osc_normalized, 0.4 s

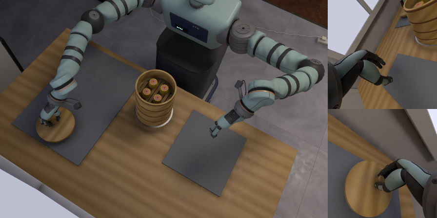R 799 -245 871, 0 0 -100, 93 -37 0, 15, tips 12 25 104, 18 52 105, 4 52 105. L 556 323 1021, 0 0 -100, -91 42 0, 38, tips 13 -14 105, 18 -65 106, 3 -64 105. Base. Camera 1006 289 1916, -41 -17 -89, -50 86 7

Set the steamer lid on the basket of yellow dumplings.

[-0.161, 0.180, 0.496, 0.000, 0.000, 0.000, 0.99, -0.002, -0.005, 0.004, 0.001, 0.001, 0.002, 0.000, 0.005, 0.006, -0.004, 0.000, 0.002, 0.000, 0.000, 0.000, 0.06, 0.000, 0.000, 0.000, 0.000, 0.000, 0.000, 0.000, 0.000, 0.000, 0.000, 0.000, 0.000]
